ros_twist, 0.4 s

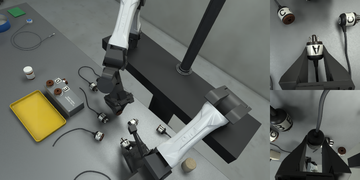R 383 -25 45, 8 56 -83, -99 13 0, 31. L 454 112 43, -12 -60 -79, -99 13 5, 31. Camera 681 270 741, -49 -38 -79, -73 67 13

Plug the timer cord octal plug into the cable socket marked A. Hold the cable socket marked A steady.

right_twist: {linear: {x: -0.008, y: 0.069, z: 0.128}, angular: {x: 0.28, y: -0.11, z: 0.01}}
right_gripper: {position: 0.021}
left_twist: {linear: {x: -0.033, y: -0.073, z: 0.122}, angular: {x: -0.39, y: 0.14, z: 0.07}}
left_gripper: {position: 0.021}
